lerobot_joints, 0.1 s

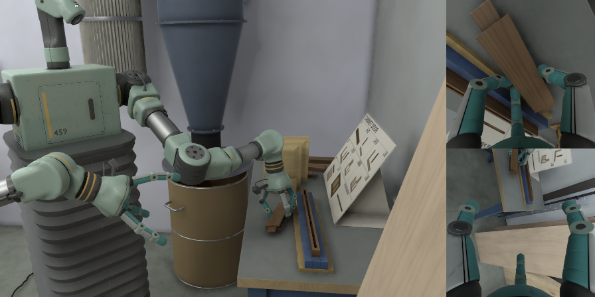R joints 62 35 -68 113 -117 51 -142, 492 46 220, 21 83 -51, 89 6 45, 142, tips 0 -82 147, 71 41 147, -71 41 147. L joints 62 -4 87 97 -17 -108 -27, 434 516 25, 17 8 -98, -86 -47 -19, 39, tips 0 40 147, 11 -18 141, -11 -18 141. Torso joints 363. Base. Camera 1173 -295 600, -75 58 -31, 62 79 -2
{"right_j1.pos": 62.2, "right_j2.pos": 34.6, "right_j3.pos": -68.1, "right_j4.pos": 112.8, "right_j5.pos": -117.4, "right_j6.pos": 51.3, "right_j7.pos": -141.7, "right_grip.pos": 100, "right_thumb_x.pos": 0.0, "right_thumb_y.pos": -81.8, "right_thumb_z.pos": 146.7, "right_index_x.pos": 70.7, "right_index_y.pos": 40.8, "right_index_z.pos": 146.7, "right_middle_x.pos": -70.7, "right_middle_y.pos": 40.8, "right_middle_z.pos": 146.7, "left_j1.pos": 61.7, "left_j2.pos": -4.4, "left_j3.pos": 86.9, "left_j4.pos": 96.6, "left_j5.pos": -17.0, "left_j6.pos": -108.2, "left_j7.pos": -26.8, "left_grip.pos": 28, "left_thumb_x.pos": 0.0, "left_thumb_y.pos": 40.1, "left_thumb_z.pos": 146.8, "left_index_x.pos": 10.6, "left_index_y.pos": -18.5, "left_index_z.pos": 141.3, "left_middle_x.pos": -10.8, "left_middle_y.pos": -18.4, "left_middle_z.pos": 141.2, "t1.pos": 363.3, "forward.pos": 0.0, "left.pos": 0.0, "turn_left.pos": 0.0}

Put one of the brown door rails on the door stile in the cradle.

{"right_j1.pos": 62.2, "right_j2.pos": 34.6, "right_j3.pos": -68.0, "right_j4.pos": 112.8, "right_j5.pos": -117.4, "right_j6.pos": 51.3, "right_j7.pos": -141.7, "right_grip.pos": 100, "right_thumb_x.pos": 0.0, "right_thumb_y.pos": -81.8, "right_thumb_z.pos": 146.7, "right_index_x.pos": 70.7, "right_index_y.pos": 40.8, "right_index_z.pos": 146.8, "right_middle_x.pos": -70.7, "right_middle_y.pos": 40.8, "right_middle_z.pos": 146.8, "left_j1.pos": 62.5, "left_j2.pos": -4.5, "left_j3.pos": 86.7, "left_j4.pos": 97.3, "left_j5.pos": -17.5, "left_j6.pos": -108.9, "left_j7.pos": -26.8, "left_grip.pos": 18, "left_thumb_x.pos": 0.0, "left_thumb_y.pos": 26.1, "left_thumb_z.pos": 143.8, "left_index_x.pos": 19.6, "left_index_y.pos": -11.5, "left_index_z.pos": 143.4, "left_middle_x.pos": -19.8, "left_middle_y.pos": -11.4, "left_middle_z.pos": 143.2, "t1.pos": 363.3, "forward.pos": 0.1, "left.pos": 0.2, "turn_left.pos": 0.0}
